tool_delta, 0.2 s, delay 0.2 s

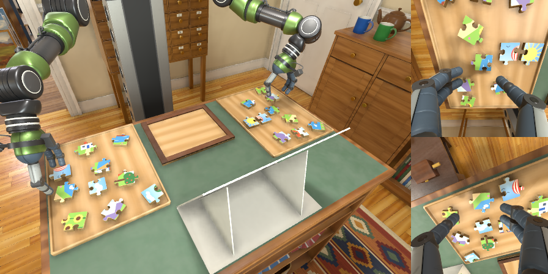R -387 486 377, 0 100 0, -23 -1 97, 73, tips 0 -45 146, 12 45 147, -12 45 147. L 294 485 801, 1 100 1, -93 2 -36, 59, tips 0 39 145, 12 -38 146, -12 -38 146. Base. Camera 585, 1 68 74, 100 -2 0

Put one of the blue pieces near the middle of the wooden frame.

R500500517500500500501t500500500i500500500m500500500 L500500517500500500501t500500500i500500500m500500500 B500500500
